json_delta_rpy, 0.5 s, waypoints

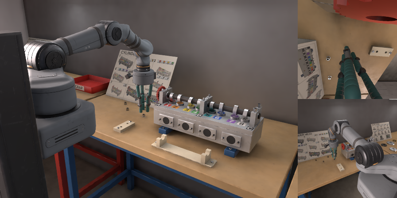R 642 131 864, 0 0 -100, -64 -76 0, 24. Base. Camera -322 -613 1359, 76 56 -34, 59 -80 0

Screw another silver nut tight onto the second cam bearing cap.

{"arm": {"position": {"x": 0.5, "y": 1.4, "z": -21.2}, "rotation": {"roll": -0.6, "pitch": -0.3, "yaw": 2.7}}, "base": {"forward": 0.0, "left": -0.2, "turn_left": 0.0}}
